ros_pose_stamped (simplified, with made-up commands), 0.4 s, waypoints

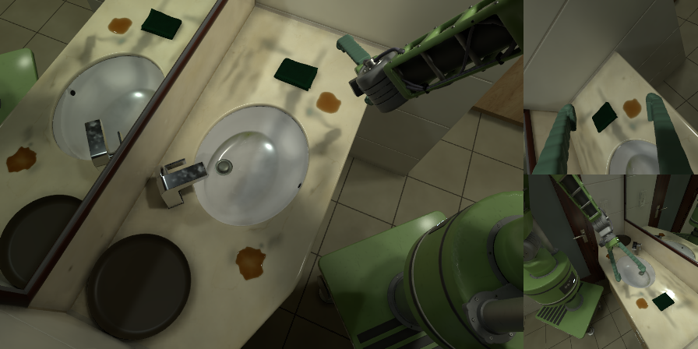R 607 95 1090, 58 -36 -73, -81 -25 -53, 132. Camera 142 559 1824, 36 -17 -92, -37 -93 3
pose: {position: {x: 0.6067, y: 0.0952, z: 1.0898}, orientation: {x: -0.702, y: 0.609, z: -0.364, w: 0.059}}
gripper: {position: 0.1322}

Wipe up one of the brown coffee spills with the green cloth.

pose: {position: {x: 0.6386, y: 0.0994, z: 1.0662}, orientation: {x: -0.511, y: 0.814, z: -0.259, w: 0.091}}
gripper: {position: 0.1272}
